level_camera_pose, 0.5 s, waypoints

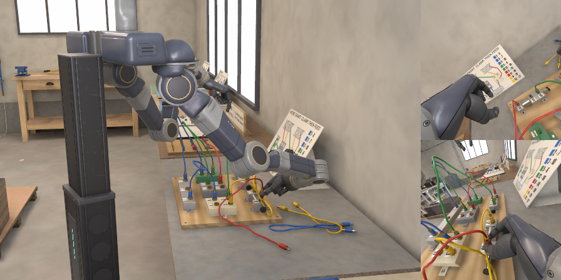R 184 594 1562, -78 63 5, 8 1 100, 1, tips 17 35 125, 16 57 126, 7 45 63, -10 44 55, -22 42 51. L 48 352 1902, 14 99 2, -98 14 -12, 14, tips 15 -27 124, 15 -68 126, 7 -44 74, -10 -41 65, -21 -39 59. Base. Camera 1524, 0 25 97, 100 1 0
R546648641422563505508501600001t500500500i500500500m500500500r500500500l500500500 L512588726514599502402514488014t500500500i500500500m500500500r500500500l500500500 B500500500

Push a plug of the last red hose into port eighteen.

R546652640423563505508502600000t504540479i508461477r500500501l501500500
